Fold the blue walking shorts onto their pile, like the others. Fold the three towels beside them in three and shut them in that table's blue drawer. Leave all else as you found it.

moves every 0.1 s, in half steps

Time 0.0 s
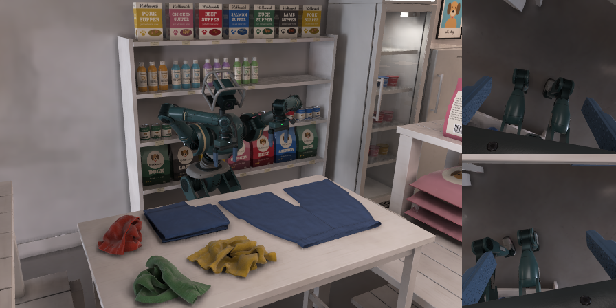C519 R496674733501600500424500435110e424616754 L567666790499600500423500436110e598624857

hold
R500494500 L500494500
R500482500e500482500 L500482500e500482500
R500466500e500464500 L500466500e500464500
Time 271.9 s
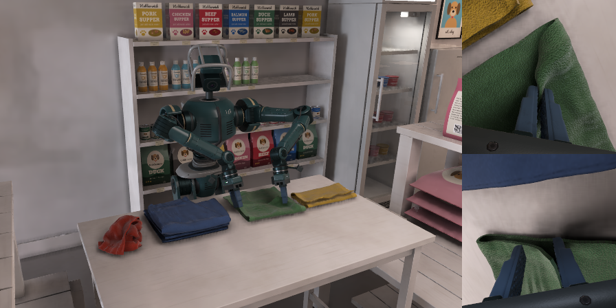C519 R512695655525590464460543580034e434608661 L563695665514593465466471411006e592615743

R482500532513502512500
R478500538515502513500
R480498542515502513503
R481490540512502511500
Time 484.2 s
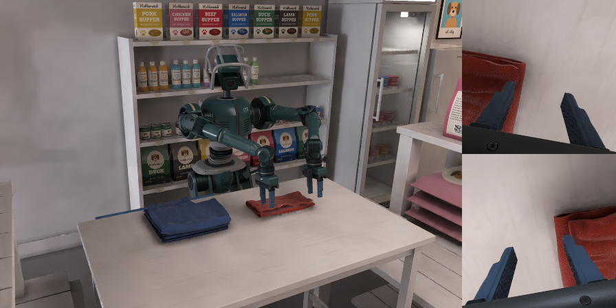C519 R541684636506599487456514589057e473613678 L594684663506599488544486411057e598615743

hold
L500500500
R500500500500500500496
R494498501
R485494504502500501494
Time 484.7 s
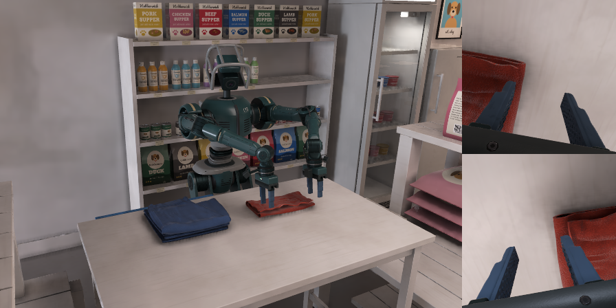C519 R540684637506599488456514589049e472613678 L594684663506599488544486411057e598615743

R473486507
R459480513502500501492
R448474514502500501500
R440474516503500502492
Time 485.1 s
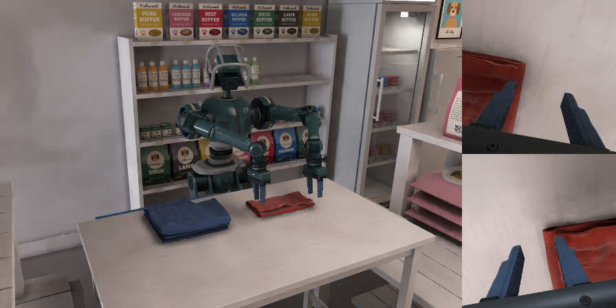C519 R531679639506599489456513589035e463609677 L594684663506599488544486411057e598615743

R436474518
R433476518504500501492
R433480518506500502500
R433486518505500503497
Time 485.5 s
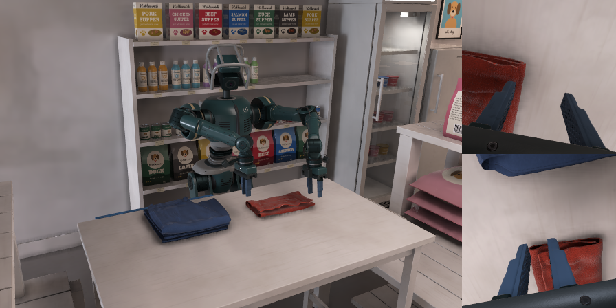C519 R517675643505600491455510589020e449604676 L594684663506599488544486411057e598615743

R434494520503500502500
R433498518503500502496
R431500517503500502500
R431500517503500502497
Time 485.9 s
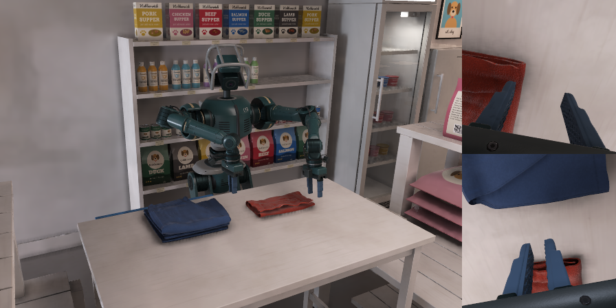C519 R503674647503600493455508589013e435602678 L594684663506599488544486411057e598615743

R431500517504500501500e438498515
R431498517504500501497e440496519
R433500518505500503500
R433500518
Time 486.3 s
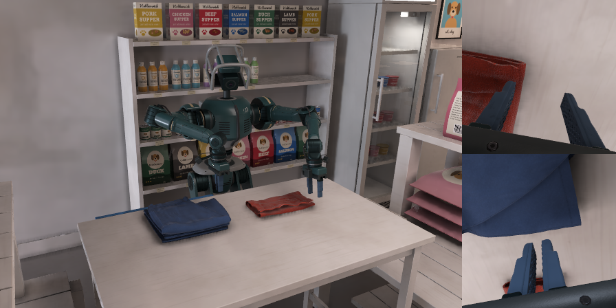C519 R489674651502600496455505589009e422602682 L594684663506599488544486411057e598615743

R431500517503500502500e433522521
R430500516503500502500e434524524
R430500516503500502500e433528528
R431500517503500502491e436534531
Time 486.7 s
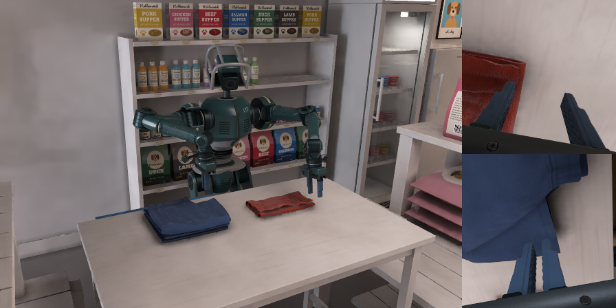C519 R474674655501600498455503589009e408607688 L594684663506599488544486411057e598615743

R435500515503500502500
R442500513503500502500
R453500511
R464500509502500501500
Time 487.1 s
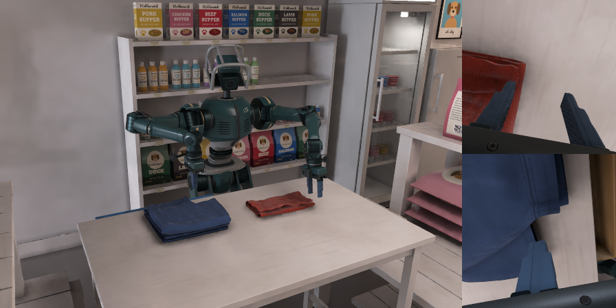C519 R463674658500600499455501589000e397613694 L594684663506599488544486411057e598615743

R479500505
hold
hold
hold
B495500500
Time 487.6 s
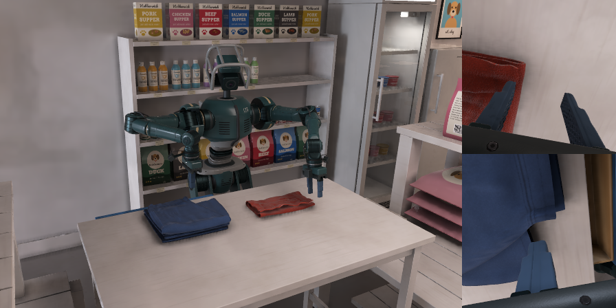C519 R461674658500600500455500589000e395614696 L594684663506599488544486411057e598615743

B483500499
B466501498
L497494505498500499500 B453502497
B445502497
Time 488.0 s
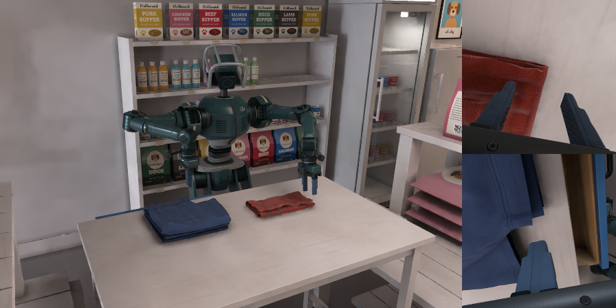C519 R455674669500600500456500590000e390614707 L588684673506599488544486411057e593615753

B445501497
L501502498 B451501497
B464501498
B481501499
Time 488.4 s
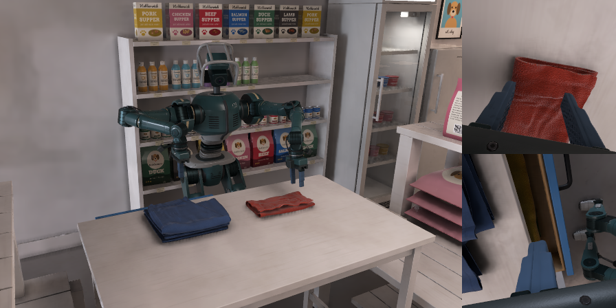C519 R445674689500600499456501590000e380614726 L578683691506599487543486411057e584615771

hold
hold
R500502497
hold
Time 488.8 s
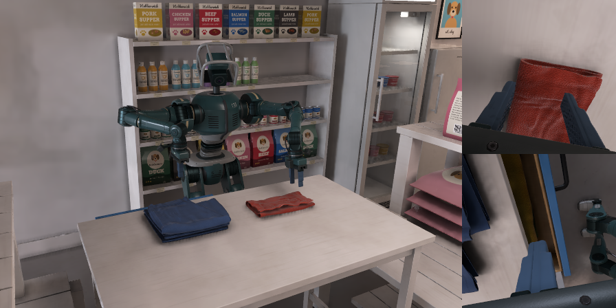C519 R445674689500600500456500590000e380614727 L578684692506599487543486411057e583615772

hold
hold
hold
R500508500
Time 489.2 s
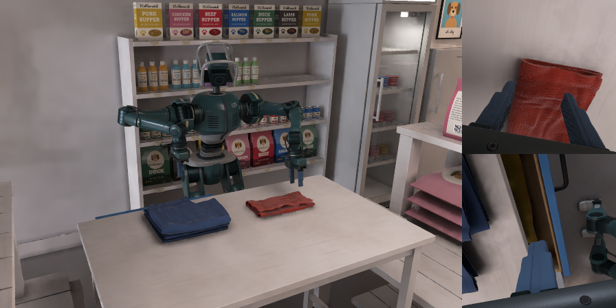C519 R445674689500600500456500590000e380614727 L578684692506599487543486411057e583615772

R500516500498500499500
R500528500
R501538498497500498500
R501546498
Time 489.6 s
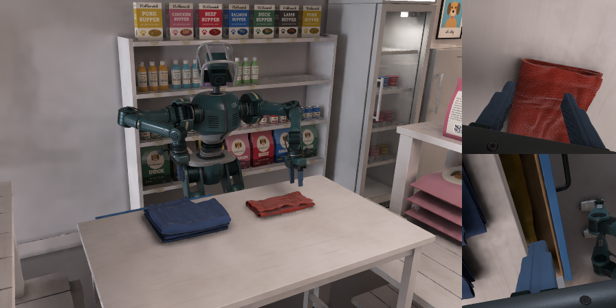C519 R445679689501600498456502590000e380615727 L578684692506599487543486411057e583615772

R501550498497498498500
R501554498495498497500
R500554500495500497500
R500554500495500497500
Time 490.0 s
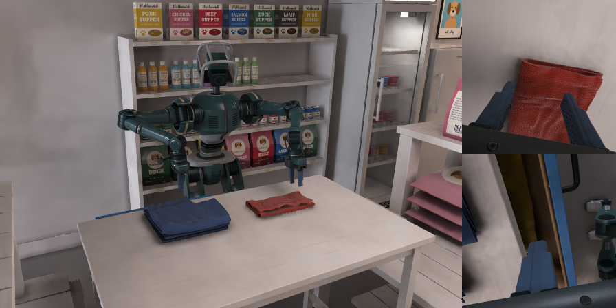C519 R445690688502600495456505590000e380618727 L578684692506599487543486411057e583615772

R501554498
R501554498497498498500e505524493
R501554498496500499500e505526493
R500554500
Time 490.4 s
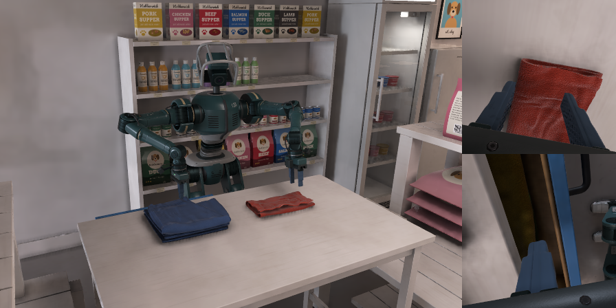C519 R445702688503600493455508589000e380622726 L578684692506599487543486411057e583615772

R500552500498500499500
R500548500
R500542500
R501530498
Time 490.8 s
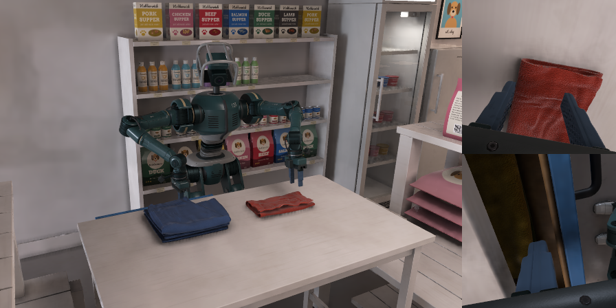C519 R445712688504600492455509589000e383625724 L578684692506599487543486411057e583615772

R500522500
hold
hold
hold
R500500500
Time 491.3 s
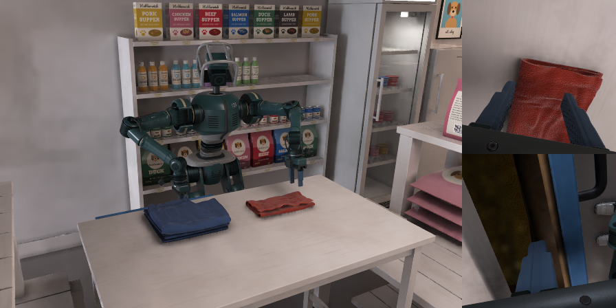C519 R445715688504600492455509589000e383626723 L578684692506599487543486411057e583615772

hold
R497500505502500501500
R495500511503500502500
R490500517508500503500
R487500525509500504500
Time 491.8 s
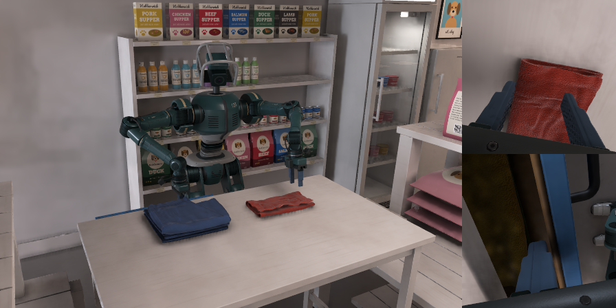C519 R444715690503600495455506589000e383626723 L578684692506599487543486411057e583615772

R485500531509500504500
R480500542511500505500
R476498551509500504500
R476498551508500506500
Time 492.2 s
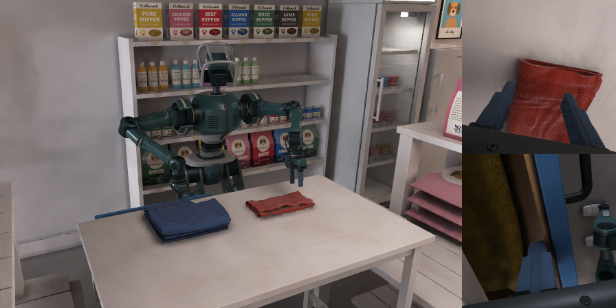C519 R441715695501600499455501589000e380626725 L578684692506599488543486411057e583615772

R475498549508500506500
R475498549509500504500
R476498551509500504500
R476498551511500505500
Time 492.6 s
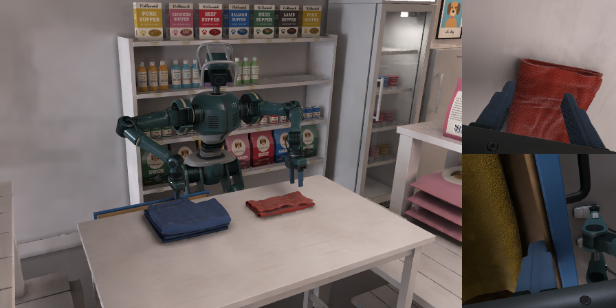C519 R438716703499600502455497589000e376627730 L578684692506599487543486411057e583615772

R476496551
R476496551508500503500
R476496551
R476496551508500503500
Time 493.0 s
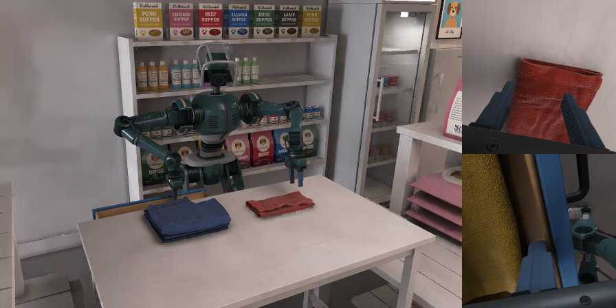C519 R434716711498600505455495589000e372628735 L578684692506599487543486411057e583615772

R476496551
R477496550
R476496551508500503500
R477496550
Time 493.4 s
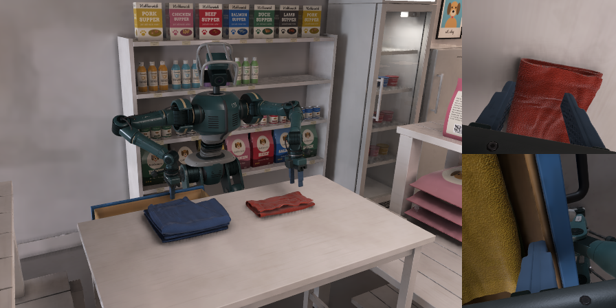C519 R430716718497600506455494589000e368629741 L578684692506599487543486411057e583615772

R478494548
R481494543
R484494536507500505500
R489494529
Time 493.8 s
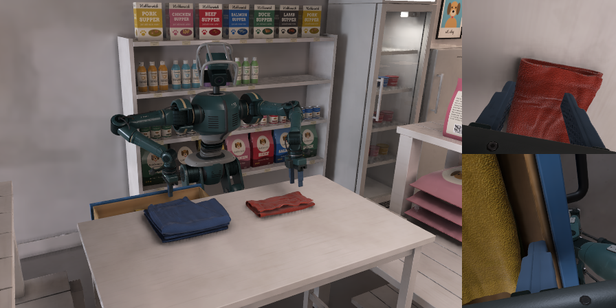C519 R426716725496600507455492589000e365629746 L578684692506599487543486411057e583615772

R492494521
hold
hold
hold
R501488506504500501500
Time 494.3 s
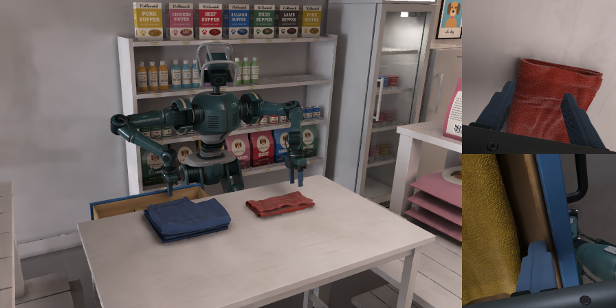C519 R426716726496600507455492589000e365629747 L578684692506599487543486411057e583615772

R504480498
R508466489500500500500
R512458479498500499510
R515446479497500498509
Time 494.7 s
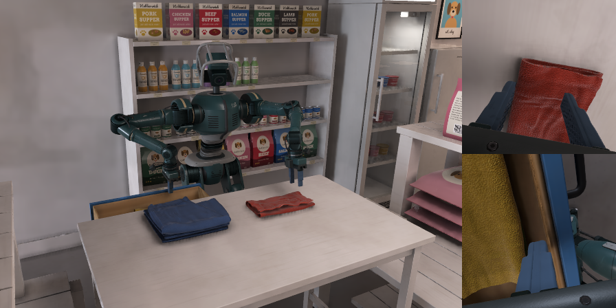C519 R427710724496600507455492589000e364629747 L578684692506599487543486411057e583615772

R519436484495500497512
R521436488494500498500
R525446486494500498504
R532456483
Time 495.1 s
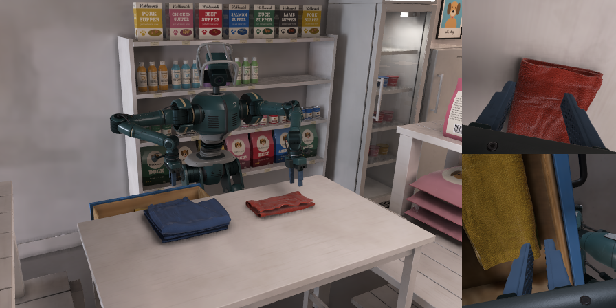C519 R432697721498600503455497589016e364628747 L578684692506599487543486411057e583615772

R537464482497500498504
R547470479497500498500
R553472481497500498504
R560474479496500499500
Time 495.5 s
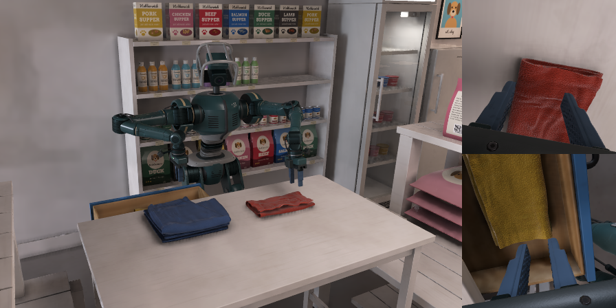C519 R441690716500600501455499589024e370626738 L578684692506599487543486411057e583615772

R565474478496500499504
R570476478497500498500
R572478478497500498504
R573482476497500498500
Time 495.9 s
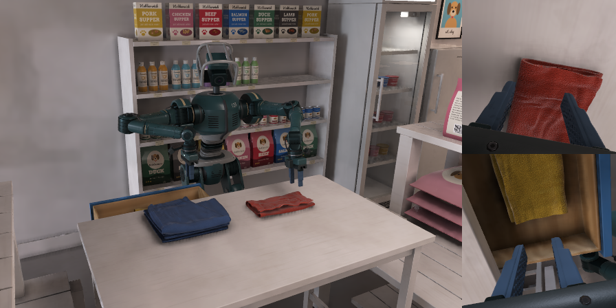C519 R456685712501600498455502589032e381622725 L578684692506599487543486411057e583615772

R572486475497500498504
R570488474495500497500
R570490474495500497503
R569494473
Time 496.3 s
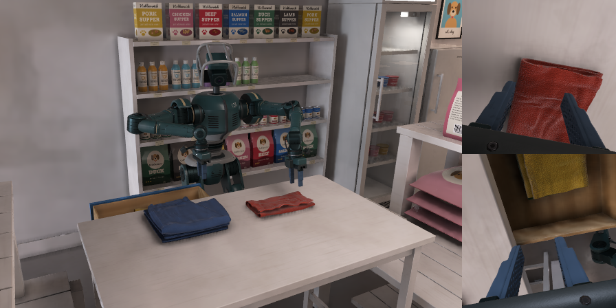C519 R471682706502600495455505589039e395620715 L578684692506599487543486411057e583615772

R565498470497500498503
R562500468497500498500
R562500468497500498503e560490479
R562500468497500498500
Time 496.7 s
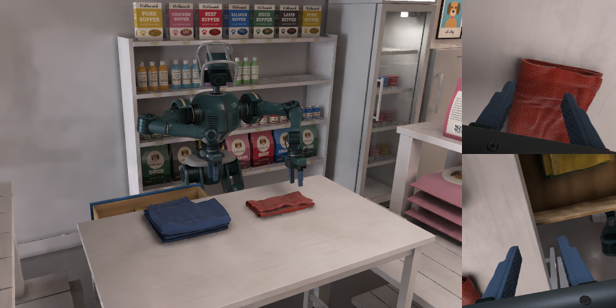C519 R484682699503600493456507589045e408618709 L578684692506599487543486411057e583615772

R563498467494500498503
R563500467
R563500464497500498503
R561500463497500498500
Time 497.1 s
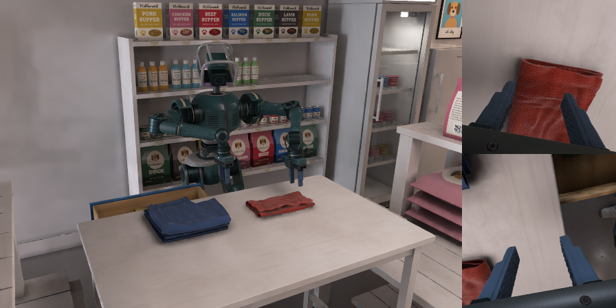C519 R497682692504600491456510589051e420618706 L578684692506599487543486411057e583615772

R560500461
R558500460497500498500
R556500459495500497504
R553500457
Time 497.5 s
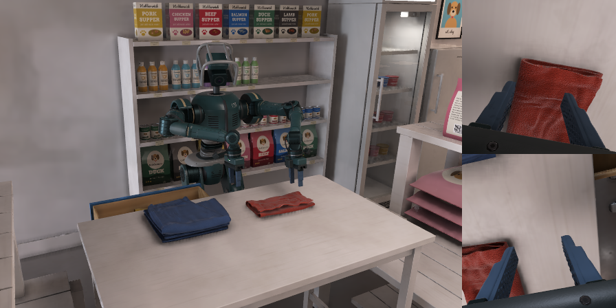C519 R509682684506599489456512589055e433619705 L578684692506599487543486411057e583615772

R551502456496500499500
R548508453
R546514452497498498500
R540518455
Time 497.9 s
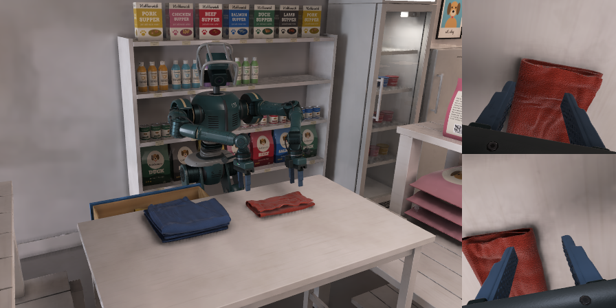C519 R520683674506599488456514588055e445622705 L578684692506599487543486411057e583615772

R533518460497500498500
R525516469
R518510478
R508506489
